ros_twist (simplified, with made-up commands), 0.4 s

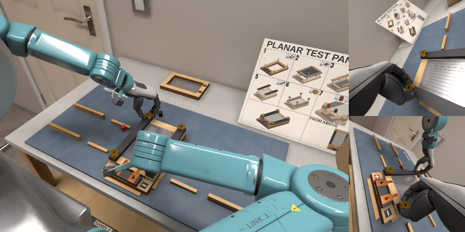R 382 -71 68, 0 0 -100, 85 53 0, 16, tips 11 32 124, 24 60 124, 6 65 125. L 566 54 67, 0 0 -100, -84 55 0, 15, tips 17 -33 123, 24 -63 125, 5 -63 125. Base. Camera 64 -313 614, 66 35 -67, 47 -88 0

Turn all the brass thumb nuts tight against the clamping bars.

right_twist: {linear: {x: 0.000, y: 0.000, z: 0.000}, angular: {x: -0.02, y: 0.00, z: -0.57}}
right_gripper: {position: 0.001}
right_thumb: {thumb_x: 0.000, thumb_y: 0.000, thumb_z: 0.000}
right_index: {index_x: 0.000, index_y: 0.000, index_z: 0.000}
right_middle: {middle_x: 0.000, middle_y: 0.000, middle_z: 0.000}
left_twist: {linear: {x: 0.000, y: 0.000, z: 0.002}, angular: {x: -0.01, y: -0.02, z: -0.58}}
left_gripper: {position: 0.000}
left_thumb: {thumb_x: -0.003, thumb_y: 0.001, thumb_z: 0.002}
left_index: {index_x: 0.000, index_y: 0.000, index_z: 0.000}
left_middle: {middle_x: 0.000, middle_y: 0.000, middle_z: 0.000}
cmd_vel: {linear: {x: 0.000, y: 0.000}, angular: {z: 0.000}}
